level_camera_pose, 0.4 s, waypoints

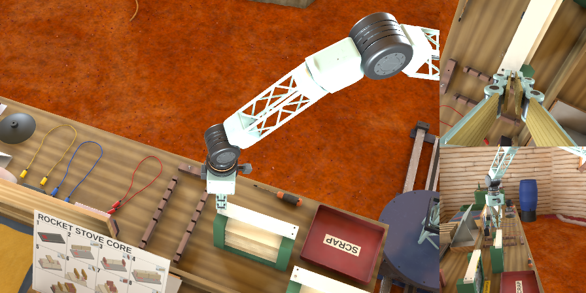R 4 1559 810, 0 100 0, -5 0 -100, 7. Base. Camera 1822, 0 84 55, 100 0 0
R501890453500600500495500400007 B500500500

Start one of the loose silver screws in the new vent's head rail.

R501891453500600501495501400000
